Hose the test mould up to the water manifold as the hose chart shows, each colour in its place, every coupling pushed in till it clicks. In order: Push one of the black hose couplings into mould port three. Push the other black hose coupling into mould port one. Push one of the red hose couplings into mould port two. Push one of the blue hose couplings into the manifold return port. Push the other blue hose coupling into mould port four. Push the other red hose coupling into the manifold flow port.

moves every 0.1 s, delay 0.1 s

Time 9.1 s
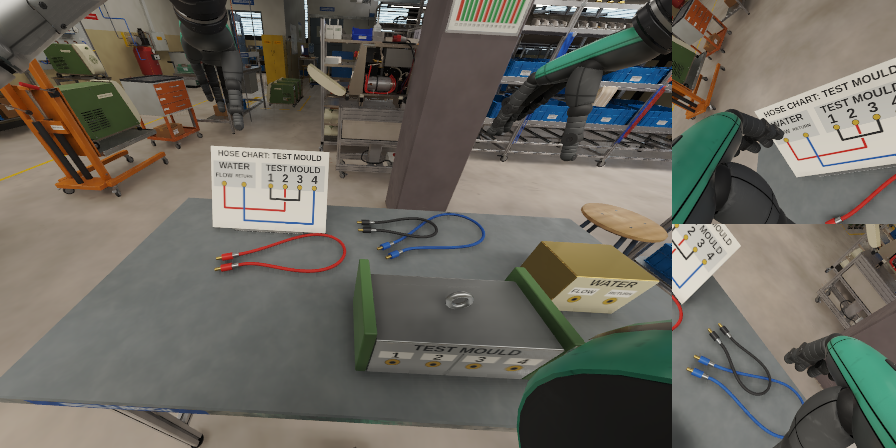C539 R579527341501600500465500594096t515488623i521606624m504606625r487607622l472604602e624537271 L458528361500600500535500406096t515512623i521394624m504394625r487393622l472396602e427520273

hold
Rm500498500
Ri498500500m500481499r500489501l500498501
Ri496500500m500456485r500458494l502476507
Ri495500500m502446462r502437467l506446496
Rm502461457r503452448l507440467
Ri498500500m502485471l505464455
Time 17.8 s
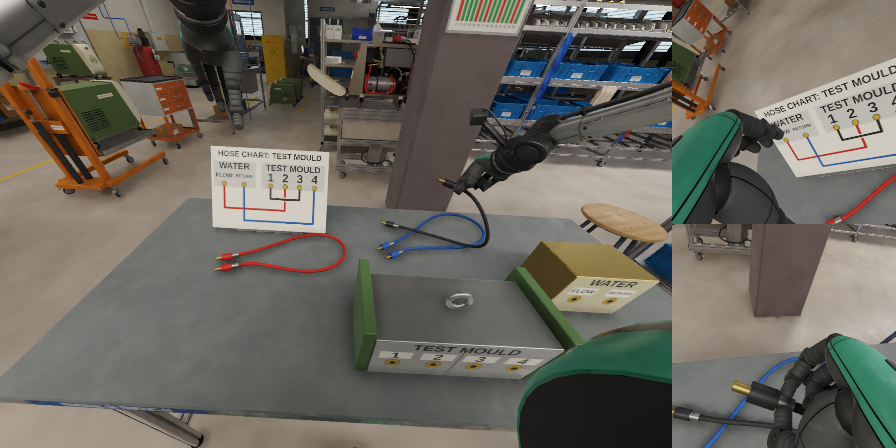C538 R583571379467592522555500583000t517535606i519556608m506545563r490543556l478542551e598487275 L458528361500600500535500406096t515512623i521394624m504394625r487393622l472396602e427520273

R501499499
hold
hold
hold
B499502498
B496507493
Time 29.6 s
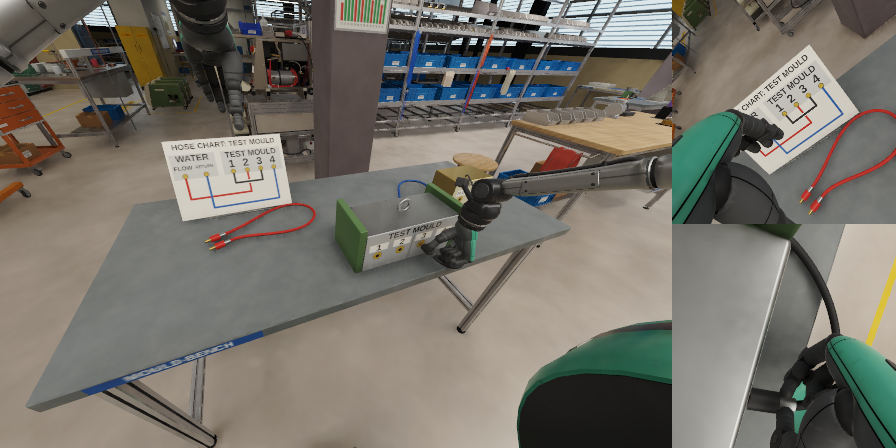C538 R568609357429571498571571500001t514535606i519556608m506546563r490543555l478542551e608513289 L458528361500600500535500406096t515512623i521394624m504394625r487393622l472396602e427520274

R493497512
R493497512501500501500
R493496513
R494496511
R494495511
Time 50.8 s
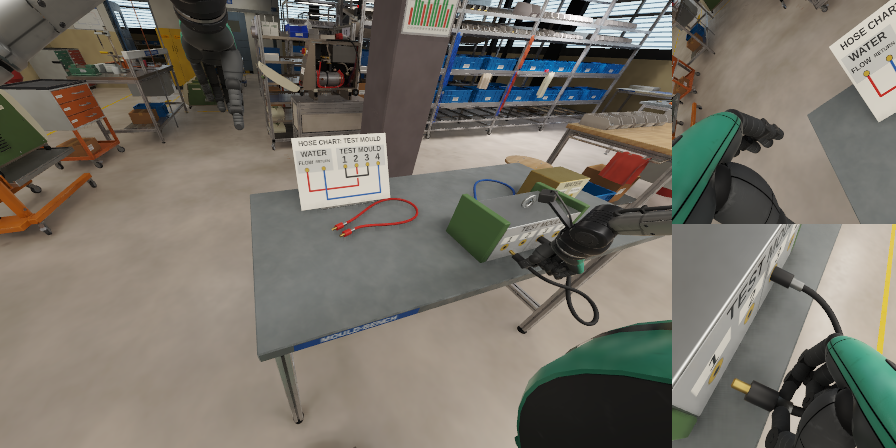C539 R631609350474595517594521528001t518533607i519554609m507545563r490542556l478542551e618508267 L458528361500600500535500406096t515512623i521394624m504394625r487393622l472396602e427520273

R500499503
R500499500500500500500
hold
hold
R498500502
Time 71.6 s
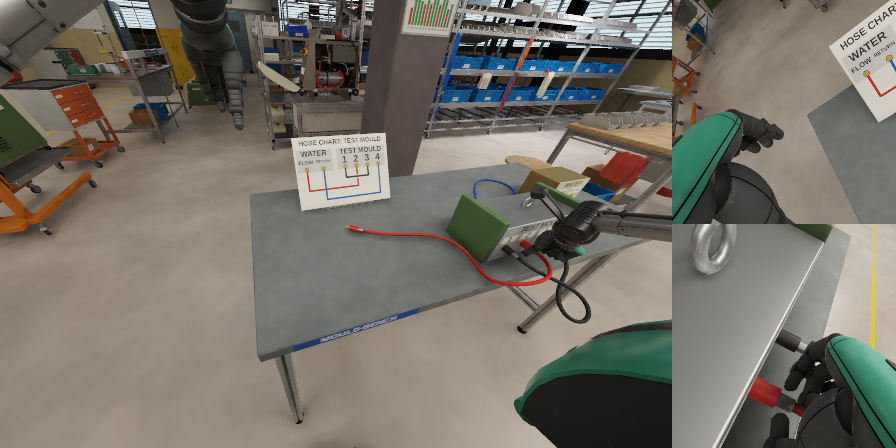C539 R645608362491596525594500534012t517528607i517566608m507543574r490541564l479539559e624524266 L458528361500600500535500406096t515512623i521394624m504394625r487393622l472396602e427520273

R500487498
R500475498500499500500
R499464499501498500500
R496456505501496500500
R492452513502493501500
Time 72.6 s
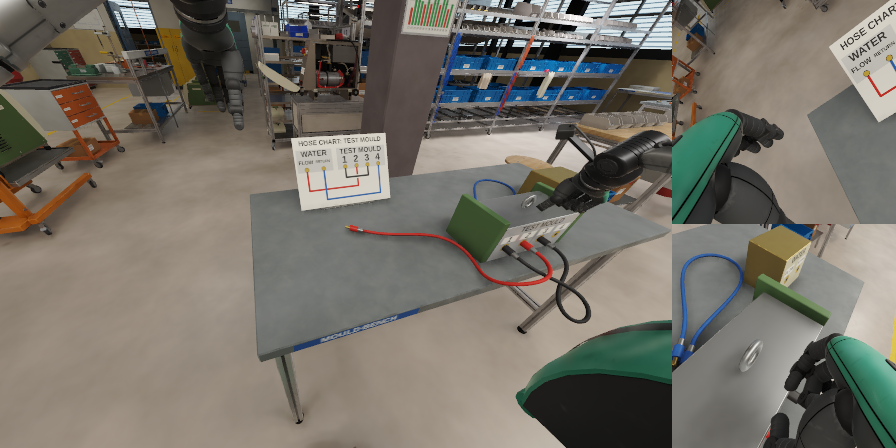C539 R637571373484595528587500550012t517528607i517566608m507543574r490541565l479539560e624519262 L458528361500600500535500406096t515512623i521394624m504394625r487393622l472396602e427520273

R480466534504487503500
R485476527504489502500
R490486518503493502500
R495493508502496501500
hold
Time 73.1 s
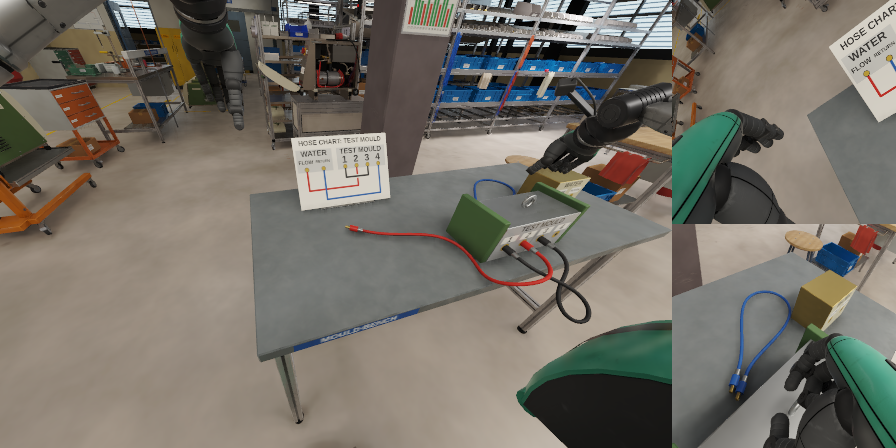C539 R629558386474592529576501565012t517528607i517566608m507543574r490541565l479539560e623529271 L458528361500600500535499406096t515512623i521394624m504394625r487393622l472396602e427520273

R500499500
hold
hold
B502493498
B505481495
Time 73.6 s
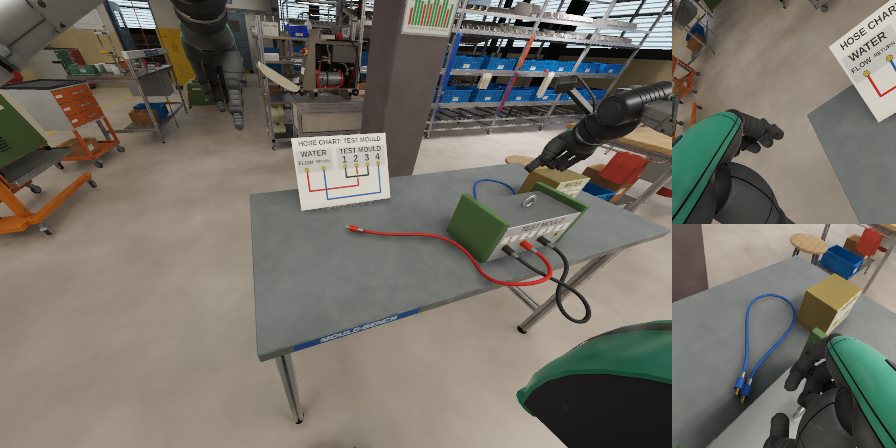C538 R629558387474592529576500565012t517528607i517566608m507543574r490541565l479539560e624529272 L458528361500600500535500406096t515512623i521394624m504394625r487393622l472396602e428520274

B508468492
B510457489
R505505503 B512448486
B513444485
B513444485
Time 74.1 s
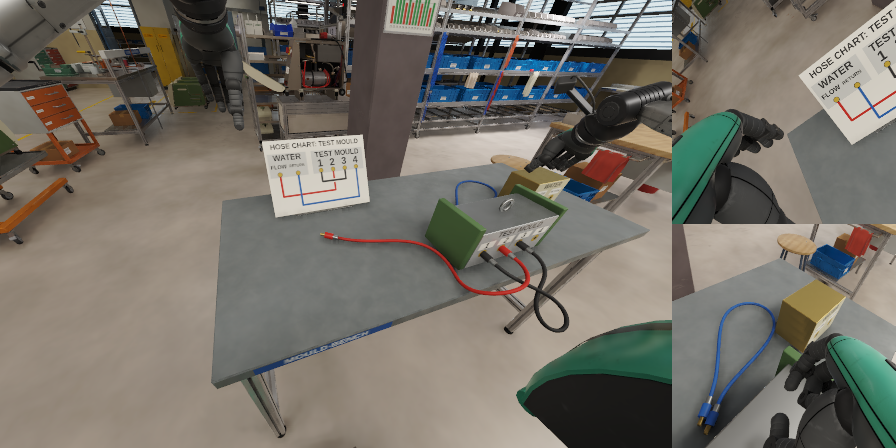C539 R629558386474592529576501565012t517528607i517566608m507543574r490541565l479539560e622528271 L458528361500600500535499406096t515512623i521394624m504394625r487393622l472396602e427520273

B512447486
B511453488
B508463490
B506475493
B503488497
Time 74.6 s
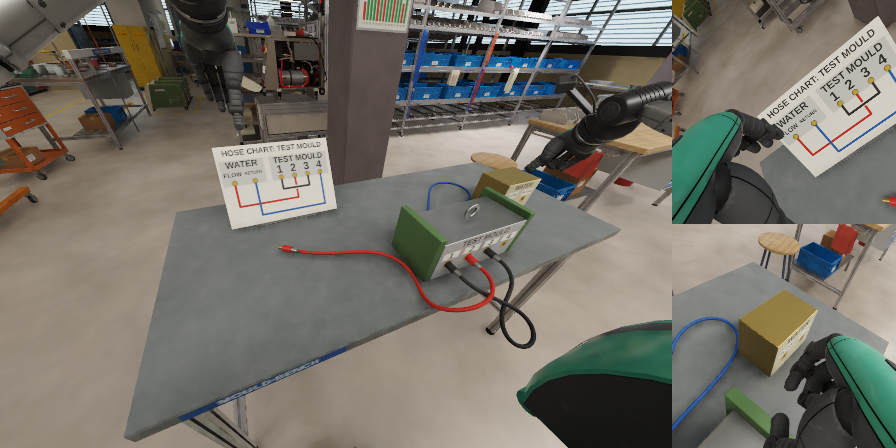C539 R629559386474592529576501565012t517528607i517566608m507543574r490541565l479539560e620528270 L458528361500600499535499406096t515512623i521394624m504394625r487393622l472396602e425520272

B505491498
B511484495
B520471491
B527461488
B532453486
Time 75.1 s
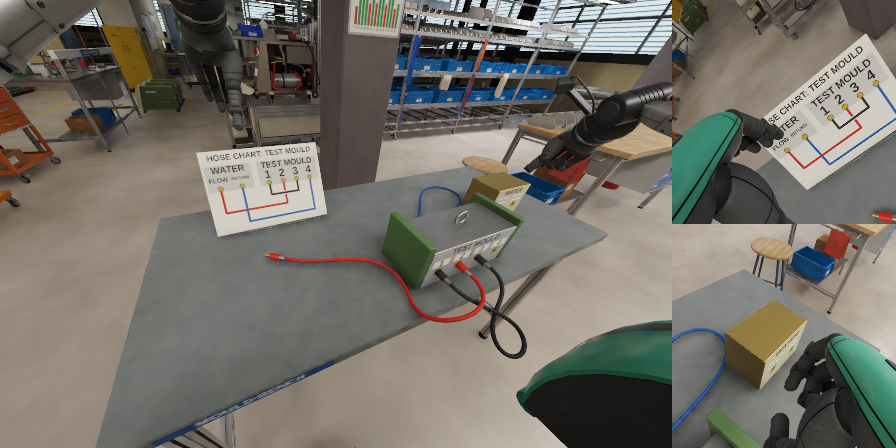C538 R629557387475592530576500565012t517528607i517566608m507543574r490541565l479539560e624529273 L458528361501600500535500406096t515512623i521394624m504394625r487393622l472396602e428520275

B535449485
B536448485
B534451485
B530456487
B525463489
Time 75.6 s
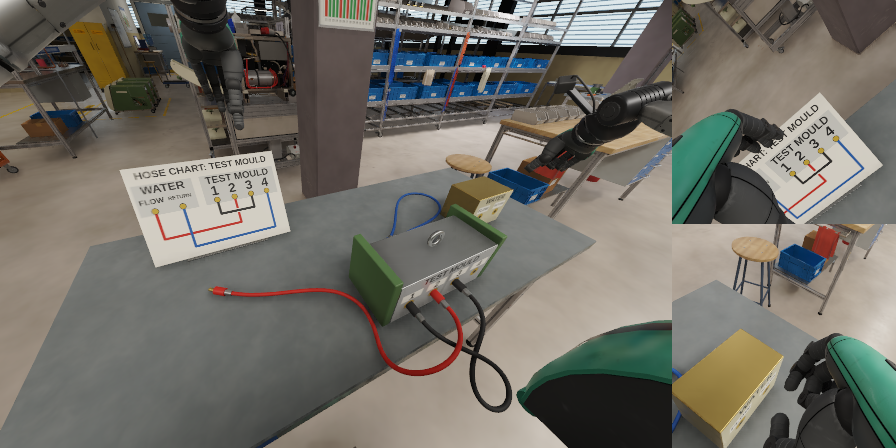C539 R629558386474592529576501565012t517528607i517566608m507543574r490541565l479539560e623528271 L458528361500600499535499406096t515512623i521394624m504394625r487393622l472396602e427520273

B518474492
B510486496
hold
hold
hold
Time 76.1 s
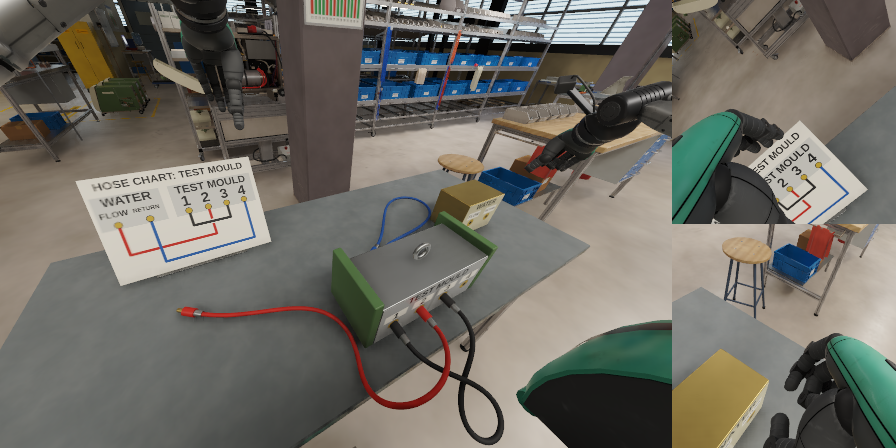C538 R629558386474592529576500565012t517528607i517566608m507543574r490541565l479539560e623529272 L458528361500600500535499406096t515512623i521394624m504394625r487393622l472396602e428520274

hold
hold
hold
hold
hold
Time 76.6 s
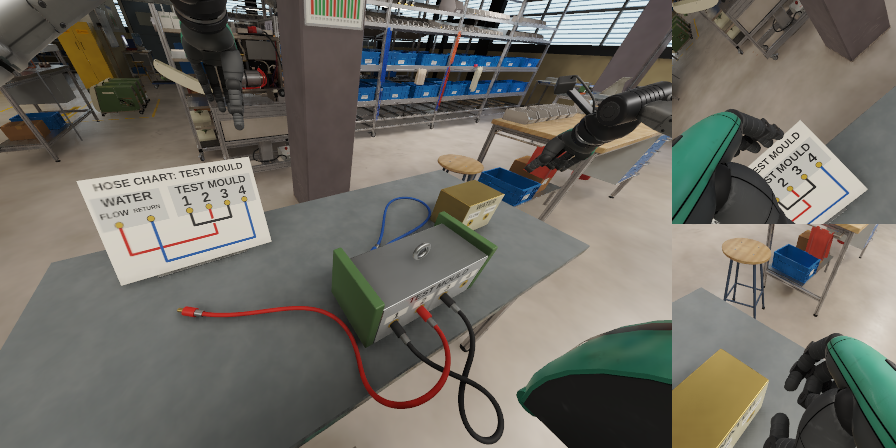C539 R629558386474592529576501565012t517528607i517566608m507543574r490541565l479539560e623528271 L458528361500600499535499406096t515512623i521394624m504394625r487393622l472396602e427520273

hold
hold
R493505501499498500500
R483510501499496499500
R467518502498492499500
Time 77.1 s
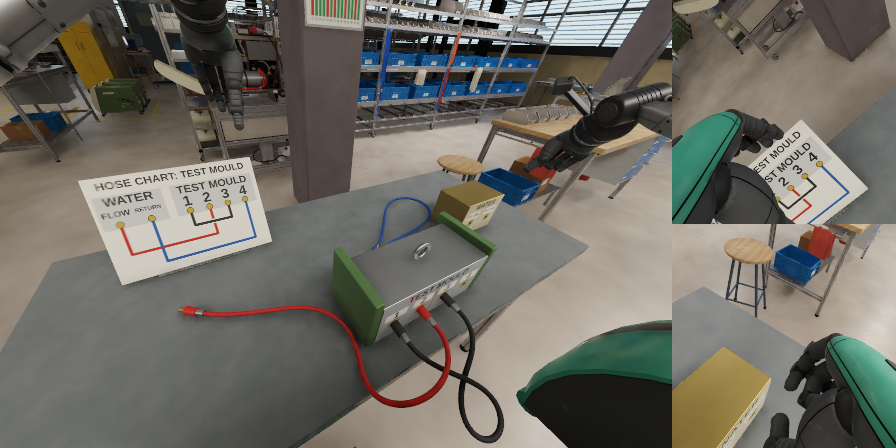C539 R626560387474592528574501567012t517528607i517566608m507543574r490541565l479539560e623529272 L458528361500600500535500406096t515512623i521394624m504394625r487393622l472396602e427520273

R455524502497490498500
R446529503497488498500
R444530503497488498500
R443531504497488498500
R443531504497488498500
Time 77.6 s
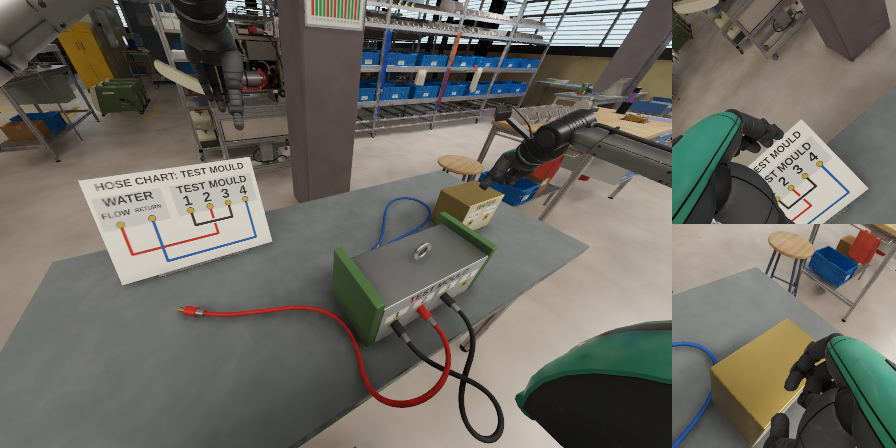C539 R600574388473595518559502581012t517528607i517566608m507543574r490541565l479539560e621536277 L458528361500600500535500406096t515512623i521394624m504394625r487393622l472396602e427520273

R443532503497488498500
R443531503497488498500
R443530503497488497500
R442531503498488497500
R443532503498488497500
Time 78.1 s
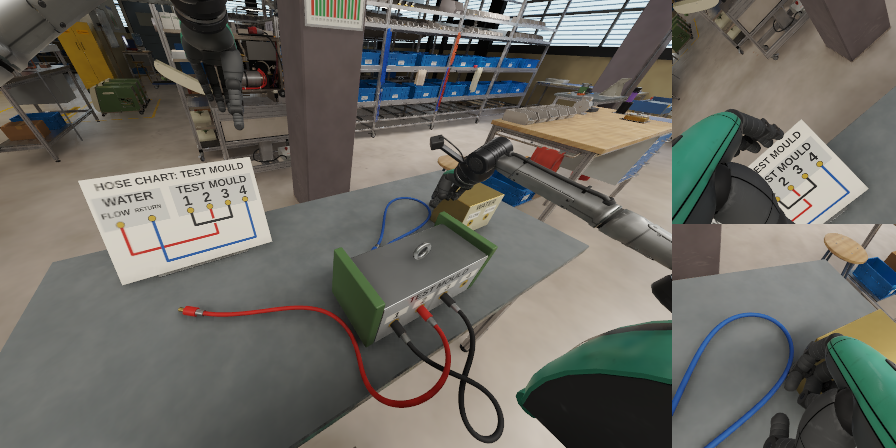C539 R570591389475597507541504591012t517528607i517566608m507543574r490541565l479539560e613554288 L458528361500600500535500406096t515512623i521394624m504394625r487393622l472396602e427520273

R446531503498488497500
R456531503499491498500
R469529502499493498500
R484523500
R494515500e498502501
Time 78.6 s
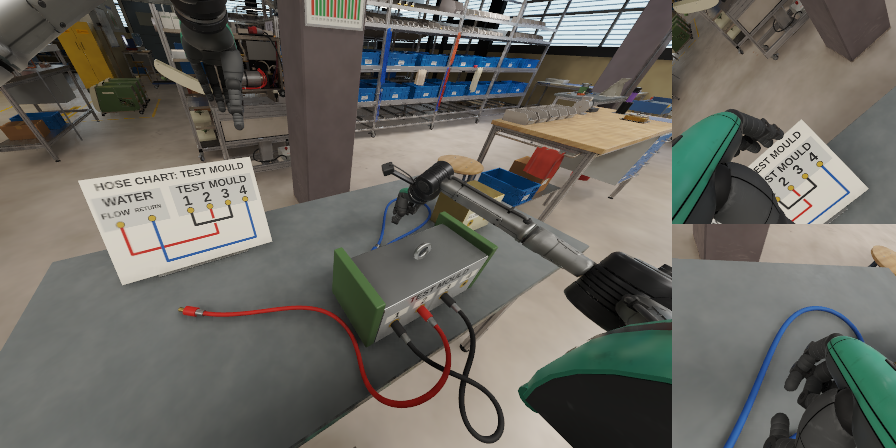C539 R551606390479598500527506596012t517528607i517566608m507543574r490541565l479539560e602565295 L458528361500600500535500406096t515512623i521394624m504394625r487393622l472396602e428520273

R499508499e501499499
hold
hold
hold
R500508500500499499500
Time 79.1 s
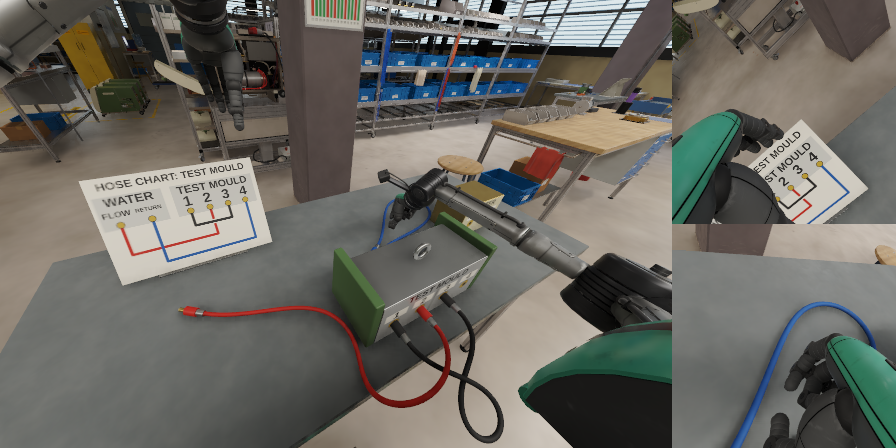C538 R550608391479598500527505596012t517528607i517566608m507543574r490541565l479539560e602565295 L458528361500600500535500406096t515512623i521394624m504394625r487393622l472396602e427520273

R500517500499499497500
R500523500499500496500
R499522500499501497500
R495517503499502498500
R489511506499503500500
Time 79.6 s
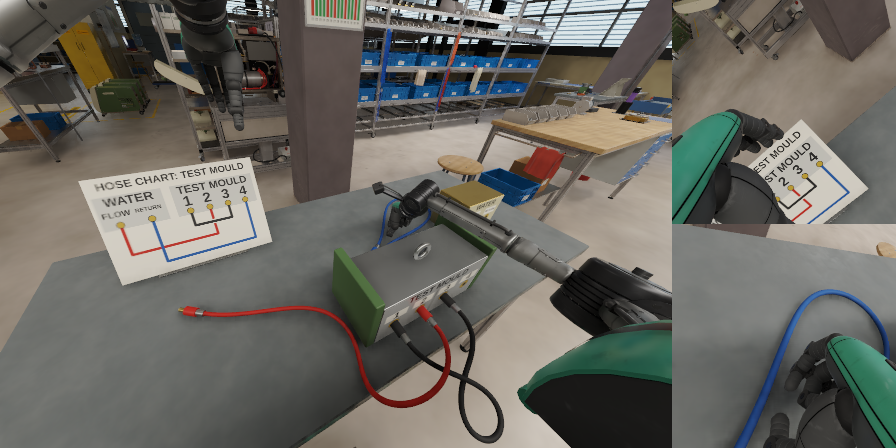C538 R550618391483599498528506596012t517528607i517566608m507543574r490541565l479539560e599568296 L458528361500600500535500406096t515512623i521394624m504394625r487393622l472396602e427520273

R482505510499506500500
R478502512499508500500
R475500514499508500500
R475500514498508501500t501500500
R474500514498509501500
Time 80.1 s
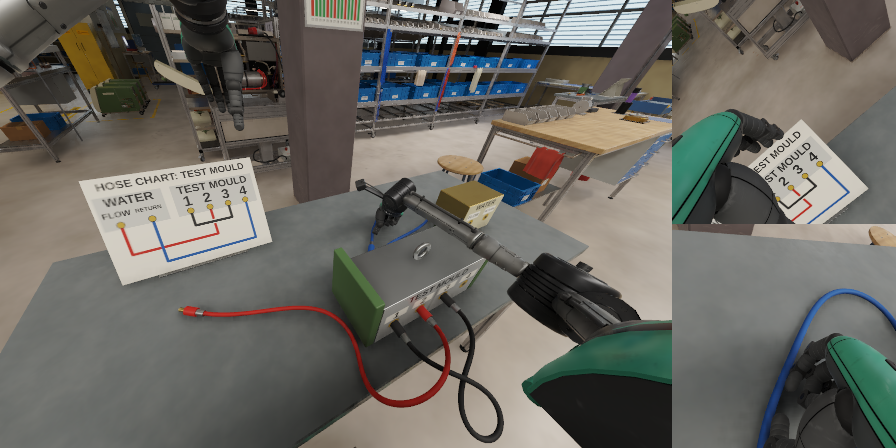C538 R539619397482598498539509592012t517527607i517566607m507543574r490541565l479539560e585572303 L458528361500600500535500406096t515512623i521394624m504394625r487393622l472396602e427520273

R474500514499509500500
R474500514499508500500t501501499
R476499513498508501500i500501501
R479496511498507501500
R485493508499506500500t499500500
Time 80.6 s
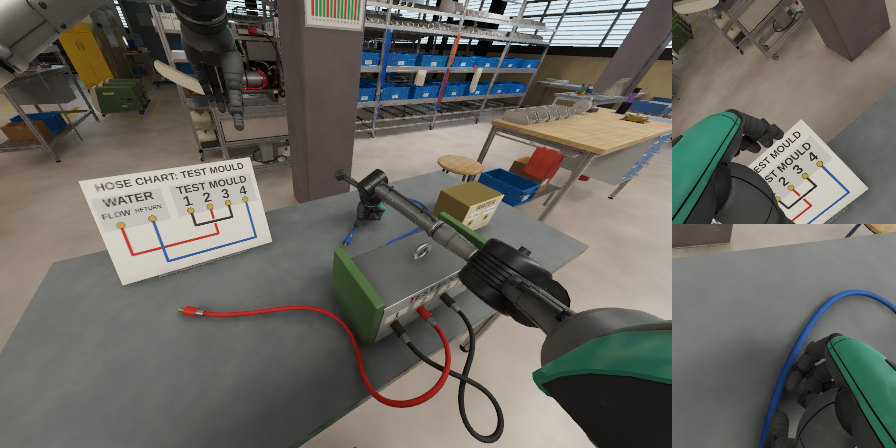C538 R527619403480598498551512585012t518528606i518566608m507543574r490541565l479539560e571572309 L458528361500600500535500406096t515512623i521394624m504394625r487393622l472396602e427520273

R494488504
R501484500
R504488498
hold
hold
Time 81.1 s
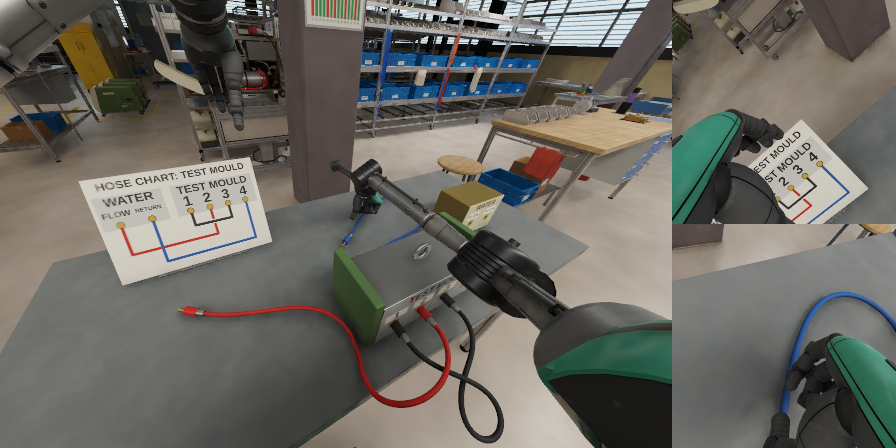C538 R525614404480598498554512583012t517528606i517566608m507543574r490541565l479539560e567569311 L458528361500600500535500406096t515512623i521394624m504394625r487393622l472396602e427520274

hold
R500495499500498500500
R502489496500494501500
R505484490500487501500e523497496
R508483485500481501500e532497493
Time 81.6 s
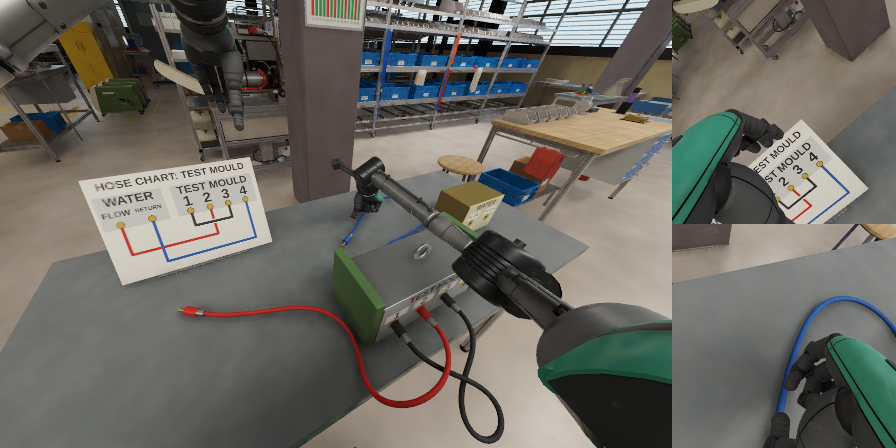C538 R526610402480598497547513588012t517528606i517566608m507543574r490541565l479539560e571569310 L458528361500600500535499406096t515512623i521394624m504394625r487393622l472396602e428520273

R511483480499475502500
R512485476499472502500
R513485475499471502500
R512485475498471502500
R512485475498471502500
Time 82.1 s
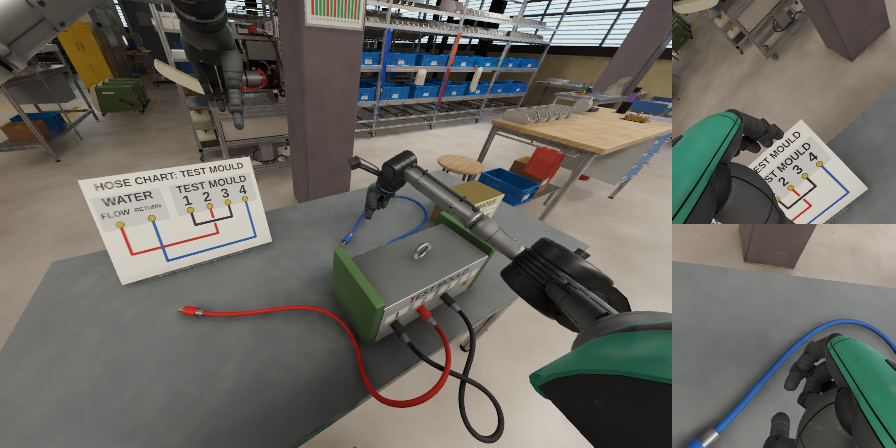C539 R532602391482597485501515599012t517528606i517567608m507544574r490541565l479539560e589567304 L458528361500600500535499406096t515512623i521394624m504394625r487393622l472396602e427520273

R512485475498471502500
R512485475498471502500
R512486475498470502500
R512486475497470501500
R512486476497471501500
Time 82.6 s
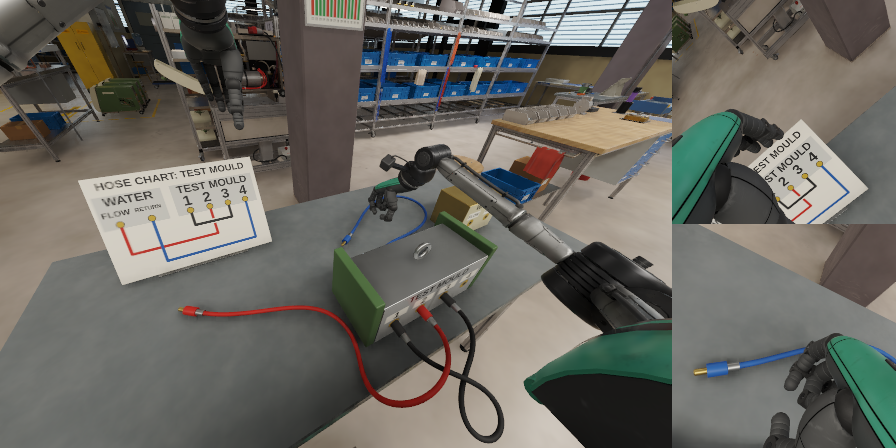C539 R538595377490596474452518586012t517528606i517567608m507544574r490541565l479539560e599563299 L458528361500600500535499406096t515512623i521394624m504394625r487393622l472396602e427520273

R511485476497471500500
R511487476498472500500
R509494478498475500500
R507503483498480500500
R504517490498488500500
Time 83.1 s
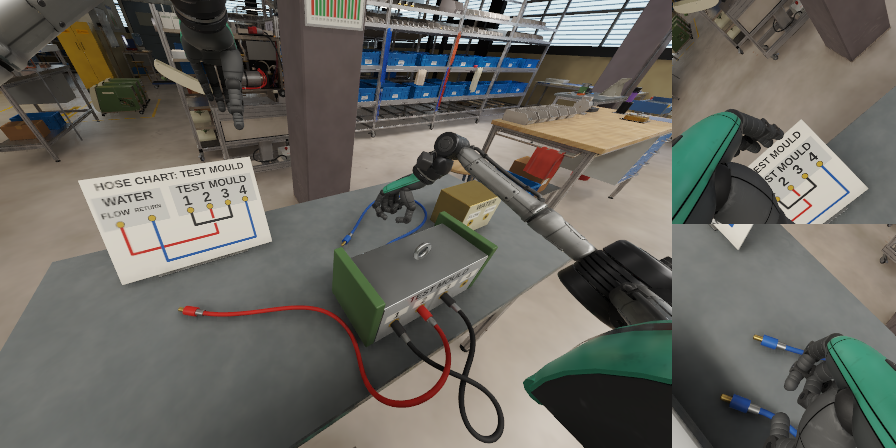C539 R544591366503595470419520555012t517528606i517567608m507544574r490541565l479539560e601561298 L458528361500600500535500406096t515512623i521394624m504394625r487393622l472396602e427520273

R502528495498494500500
R501534498e501506496
R500532500500499500500
R501525500
R500517499
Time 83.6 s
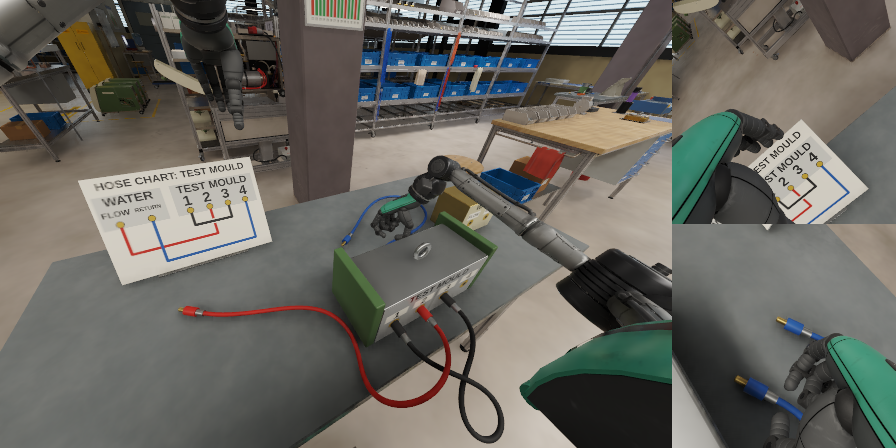C539 R544606365505595468416521550012t517528606i517567608m507544574r490541565l479539560e601565296 L458528361500600500535500406096t515512623i521394624m504394625r487393622l472396602e427520273

R500508499
hold
hold
R500499500
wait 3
R500499501
hold
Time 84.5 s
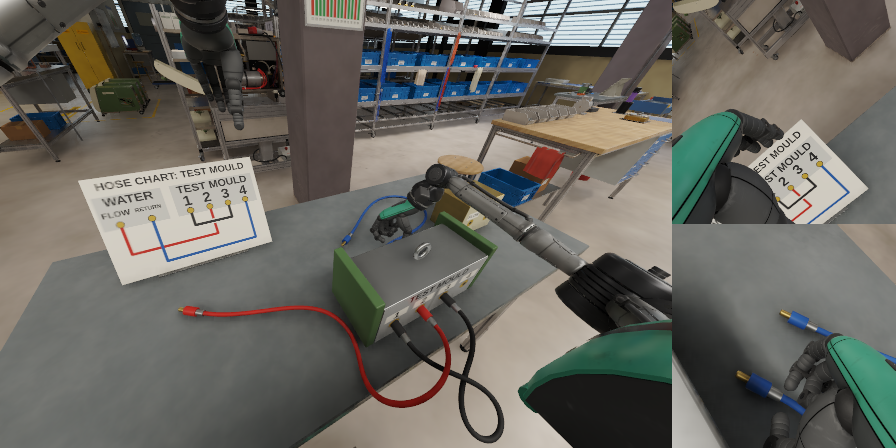C539 R544608365505595469416521550012t517528606i517567608m507544574r490541565l479539560e601565296 L458528361500600500535500406096t515512623i521394624m504394625r487393622l472396602e427520273

hold
hold
R496507500
R493515502500499500500
R493521502
R495521502
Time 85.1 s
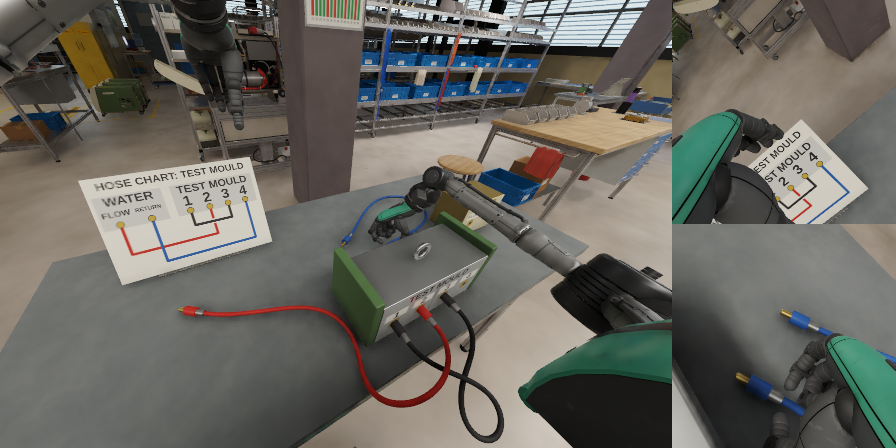C538 R542612366505595469416521549012t517528606i517567608m507544574r490541565l479539560e599567297 L458528361500600500535500406096t515512623i521394624m504394625r487393622l472396602e427520273

R497518500
R499513500
R500506499
hold
hold
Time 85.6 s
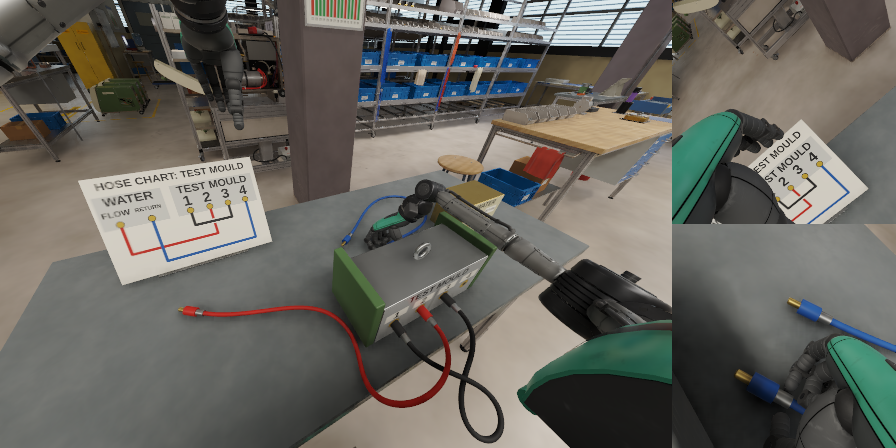C539 R542619366506595469416521549012t517528606i517567608m507544574r490541565l479539560e598569296 L458528361500600500535500406096t515512623i521394624m504394625r487393622l472396602e427520273

Rt500502501i500497500
Rt500505501i500495500
Ri501495500
Ri501495500
Ri501495500
Rt500501499i500495499
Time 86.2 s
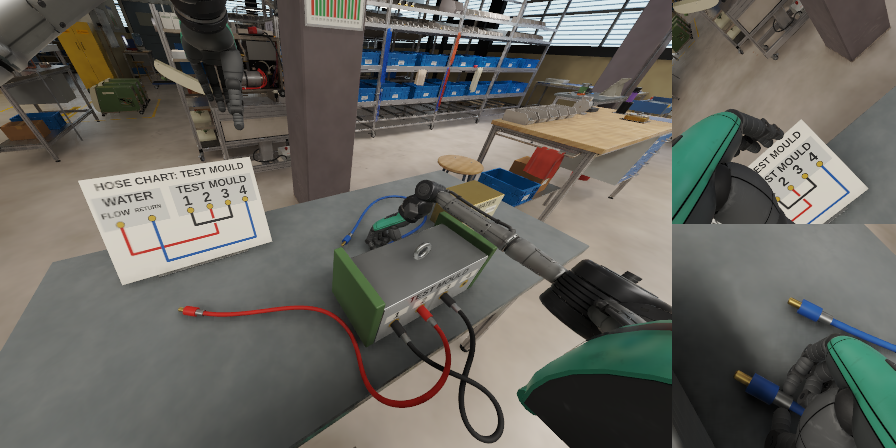C539 R542619366506595469416521549004t517533607i518561608m507544574r490541565l479539560e598569296 L458528361500600500535500406096t515512623i521394624m504394625r487393622l472396602e427520273

R500500500t500502499
Rt501502498i501497498
Rt502508495i502491495m500500497r500500498l500501498
Rt502514492i503486491r500500497l501500497
Rt502516491i503484490m500500497r500500497l501500497
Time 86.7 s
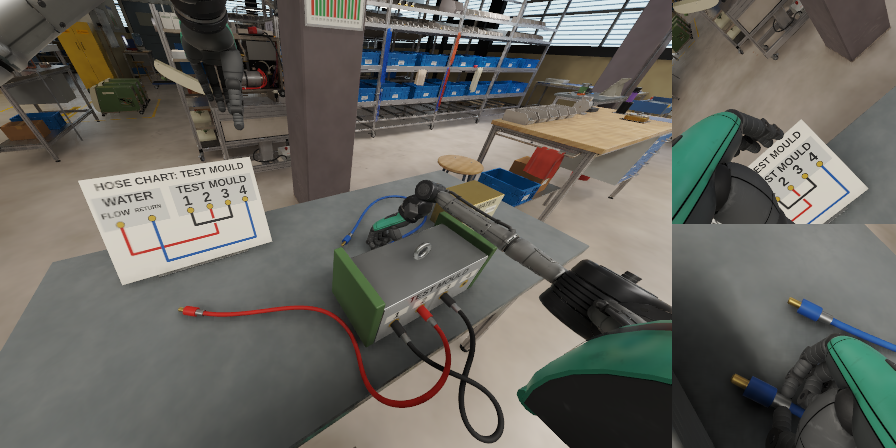C539 R542619366506595469416521549001t518534605i519557607m507544572r490541564l479539558e598569296 L458528361500600500535500406096t515512623i521394624m504394625r487393622l472396602e427520273

Rm500500497r500500497l501500497
Rt502516491m500500497r500500497
Rt502517491i504484490m500500497r500500497l500500498
Rm500500497r500500497l500500498
R500498500
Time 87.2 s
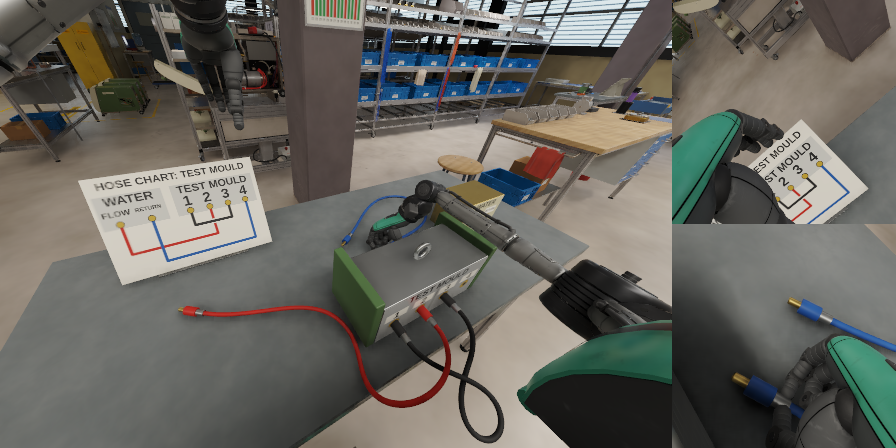C539 R542619366506595469416521549000t518535606i519556608m507544568r490540560l479539555e598569296 L458528361500600500535500406096t515512623i521394624m504394625r487393622l472396602e427520273

R500493500i504483489m500500497r500501498l500501498
R500486500500501500500
R500473500
R500462500500502500500m500501498r499501499l500501499
R500455501500503500500
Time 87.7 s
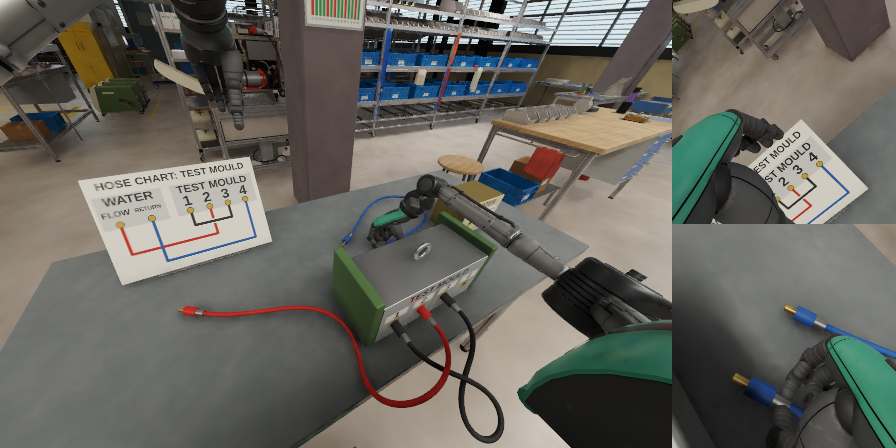C539 R541612366505595469416521550000t518535606i518556608m507544564r491541557l479540552e599566297 L458528361500600500535499406096t515512623i521394624m504394625r487393622l472396602e427520273

R500454501500503500500
R500453501500503500500t502518490r500501499l500501499
R501453500500503500500
R504454497499504500500
R509455492499507500500
